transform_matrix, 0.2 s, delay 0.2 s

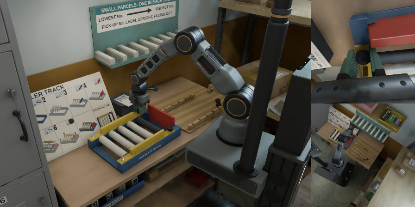R 553 52 78, 0 0 -100, -100 5 0, 28. Base. Camera -284 970 852, 54 -67 -51, -78 -63 1
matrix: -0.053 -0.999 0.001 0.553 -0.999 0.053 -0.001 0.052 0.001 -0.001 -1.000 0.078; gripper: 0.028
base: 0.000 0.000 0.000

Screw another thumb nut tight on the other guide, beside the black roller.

matrix: -0.802 -0.598 -0.001 0.552 -0.598 0.802 -0.001 0.052 0.001 -0.001 -1.000 0.078; gripper: 0.021
base: 0.000 0.000 0.001
